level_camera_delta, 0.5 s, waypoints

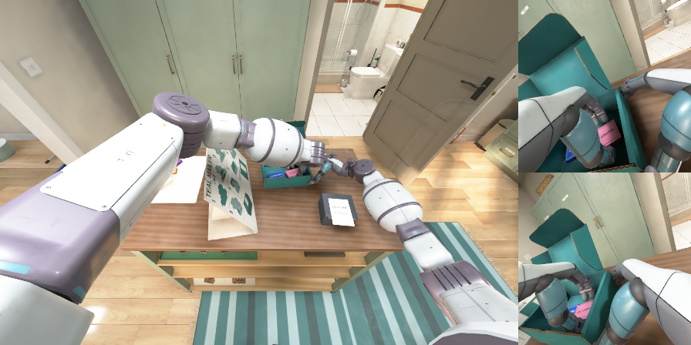R 229 660 631, -86 50 -7, -8 1 100, 119, tips 21 -21 146, 30 142 146, 6 141 148. L 172 658 624, -1 100 4, 32 4 -95, 54, tips 21 -21 153, 30 -95 155, 6 -95 155. Base. Head 0 47. Camera 1547, 0 73 68, 100 0 0

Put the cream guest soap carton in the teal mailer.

R500500500500500500500t500509503i500495502m499496501 L500466499t500500500i500500500m500500500 B500500500
